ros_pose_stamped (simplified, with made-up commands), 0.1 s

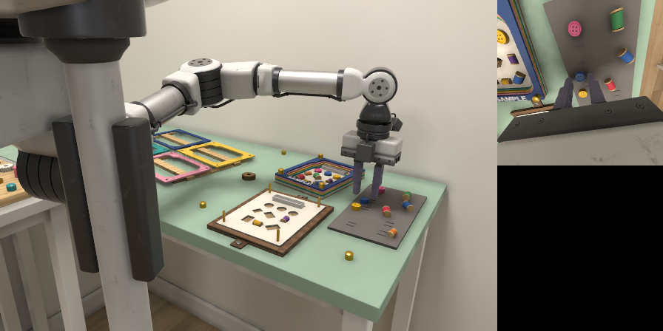R 594 -438 36, -1 0 -100, -36 -93 0, 28. Base. Camera -205 -377 371, 91 23 -35, 25 -97 1
pose: {position: {x: 0.5938, y: -0.4376, z: 0.0364}, orientation: {x: -0.983, y: 0.182, z: 0.003, w: 0.001}}
gripper: {position: 0.0278}
base: {forward: 0.0000, left: 0.0000, turn_left: 0.000}

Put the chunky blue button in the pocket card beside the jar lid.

pose: {position: {x: 0.5943, y: -0.4379, z: 0.0269}, orientation: {x: -0.983, y: 0.182, z: 0.003, w: 0.000}}
base: {forward: -0.0001, left: 0.0001, turn_left: 0.000}
